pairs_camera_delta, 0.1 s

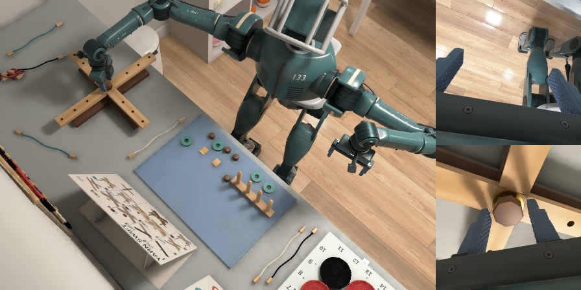R -444 -245 1751, -2 44 90, 23 -87 44, 48. L 432 60 1483, -3 44 90, -82 -52 23, 110. Base. Camera 2370, 3 -45 -89

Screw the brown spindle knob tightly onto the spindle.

R: grip=-22 | base forward=+0 left=+0 turn_left=+0.0
